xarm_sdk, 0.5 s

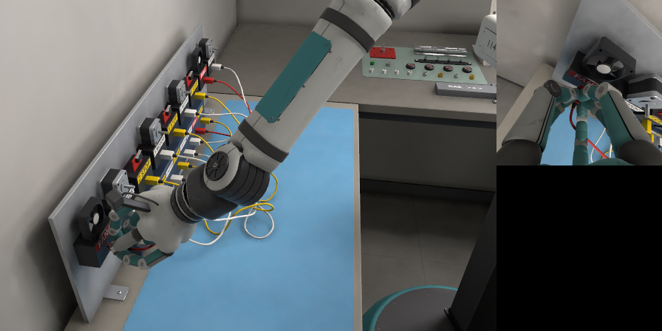R 856 152 148, 72 -25 -65, -53 -80 -29, 6, tips 0 -10 142, 7 -3 140, 5 7 141, -4 13 143, -11 -9 144. Camera 723 708 688, -10 -80 -59, -99 14 -1
arm.set_servo_cartesian([855.6, 151.8, 148.3, -156.0, -45.1, -51.1])
arm.set_gripper_position(31)
arm.move_thumb(0.0, -10.0, 141.9)
arm.move_index(7.0, -2.7, 140.3)
arm.move_middle(5.1, 7.3, 141.3)
arm.move_ring(-3.6, 13.2, 143.3)
arm.move_little(-11.1, -8.8, 143.6)

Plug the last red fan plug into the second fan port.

arm.set_servo_cartesian([862.8, 150.0, 148.2, -155.8, -45.1, -51.1])
arm.set_gripper_position(136)
arm.move_thumb(0.0, 16.0, 119.9)
arm.move_index(-24.6, 8.4, 106.3)
arm.move_middle(-15.9, -21.7, 105.3)
arm.move_ring(15.4, -21.8, 103.7)
arm.move_little(25.9, 10.8, 103.1)
